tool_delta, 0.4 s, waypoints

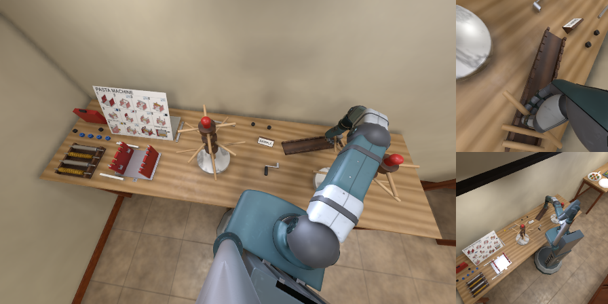R 642 823 459, 60 79 -13, -77 61 20, 7, tips 16 36 124, 24 58 125, 7 58 125. Base. Camera 1737, 0 90 43, 100 0 0

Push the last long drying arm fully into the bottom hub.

R517492484500536547493t501516494i499493497m499492496 B500500500
